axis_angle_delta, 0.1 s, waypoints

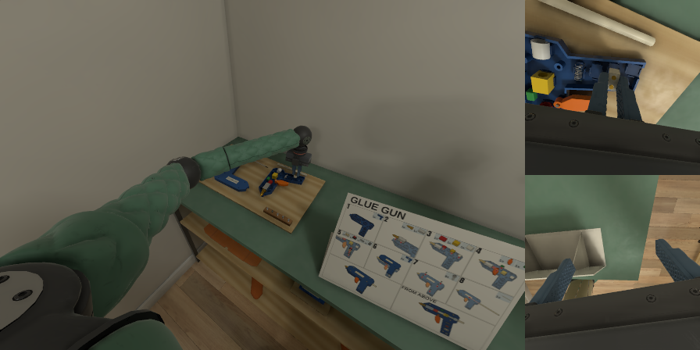R 645 -561 1167, 0 0 -100, 0 -100 0, 110. L 901 123 856, 0 0 -100, -14 -99 0, 13. Base. Head 20 40. Camera 143 24 1481, 71 26 -65, 34 -94 -1

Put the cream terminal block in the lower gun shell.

right position: 0.0 0.0 0.0; rotation: -0.60 -0.78 0.20 0.1
left position: -0.2 -0.1 -0.8; gripper: 0.9
base: 0.0 0.0 0.1
head: -0.6 0.1
